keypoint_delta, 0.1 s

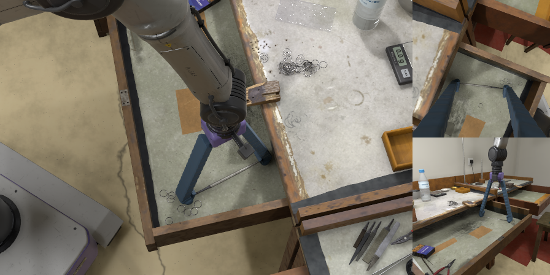R -2 1519 560, 0 100 0, -88 0 -47, 179. Camera 2215, -3 92 40, 100 3 0

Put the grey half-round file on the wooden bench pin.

R500499500495499498503499502
